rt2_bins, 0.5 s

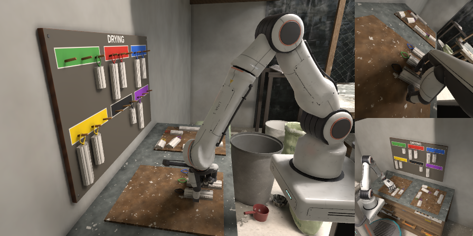R 487 -11 801, -1 -1 -100, -11 -99 1, 33, tips 22 29 160, 22 104 162, 9 62 105, -14 57 94, -30 55 85. Base. Camera 490 741 1382, 9 -94 -32, -100 -9 -1

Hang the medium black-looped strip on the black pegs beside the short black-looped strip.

0 129 135 124 128 128 128 194 128 128 128 128 128 127 128 128 128 128 128 128 128 128 128 128 128 128
